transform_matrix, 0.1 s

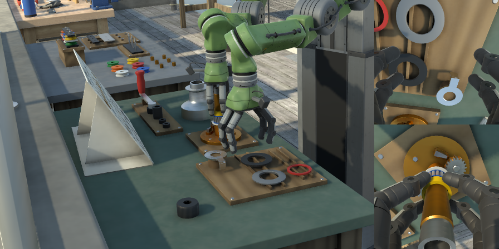R 445 7 101, 0 0 -100, -74 -67 0, 12, tips 20 -14 146, 18 15 146, -18 15 146, -18 -15 146. L 575 271 110, 0 0 -100, 98 -18 0, 87, tips 19 52 146, 18 -52 147, -18 -52 147, -18 51 147. Base. Camera 1532 1339 686, -55 -76 -34, -79 61 -7
right matrix: 0.670 -0.742 -0.002 0.445 -0.742 -0.670 -0.002 0.007 0.000 0.003 -1.000 0.101; gripper: 0.012; thumb: 0.020 -0.014 0.146; index: 0.018 0.015 0.146; middle: -0.018 0.015 0.146; ring: -0.018 -0.015 0.146
left matrix: 0.182 0.983 0.000 0.575 0.983 -0.182 0.001 0.271 0.001 0.000 -1.000 0.110; gripper: 0.087; thumb: 0.019 0.052 0.146; index: 0.018 -0.052 0.147; middle: -0.018 -0.052 0.147; ring: -0.018 0.051 0.147
base: 0.000 0.000 0.000

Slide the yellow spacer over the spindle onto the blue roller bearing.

right matrix: 0.671 -0.741 -0.004 0.445 -0.741 -0.671 -0.002 0.007 -0.001 0.004 -1.000 0.101; gripper: 0.016; thumb: 0.019 -0.016 0.146; index: 0.018 0.017 0.146; middle: -0.018 0.016 0.146; ring: -0.018 -0.017 0.146
left matrix: 0.182 0.983 0.000 0.575 0.983 -0.182 0.002 0.271 0.002 0.000 -1.000 0.110; index: 0.018 -0.052 0.146; middle: -0.018 -0.052 0.146; ring: -0.018 0.052 0.147
